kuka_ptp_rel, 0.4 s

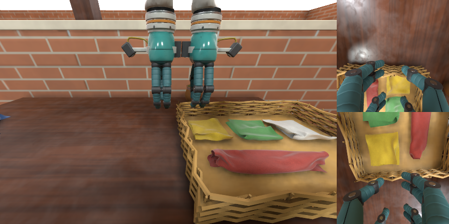R joints 115 42 -108 89 -67 64 60, 489 -76 146, 1 0 -100, -100 -2 -1, 37, tips 0 -28 146, 12 26 147, -12 26 147. L joints 96 33 -76 84 91 -87 -109, 482 15 146, 1 0 -100, 100 2 1, 37, tips 0 28 146, 12 -26 147, -12 -26 147. Torso joints 479. Base. Head 0 29. Camera 199 0 260, 88 0 -48, 0 -100 0

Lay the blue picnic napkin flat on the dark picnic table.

R: PTP_REL {A1 0.03, A2 0.09, A3 -0.01, A4 0.14, A5 -0.03, A6 -0.04, A7 0.04}
R: GRIP(37.1)
L: PTP_REL {A1 0.03, A2 -0.03, A3 0.00, A4 0.05, A5 -0.01, A6 -0.02, A7 0.08}
L: GRIP(37.0)
SET_base({forward 4.6, left 57.9, turn_left 0.47})
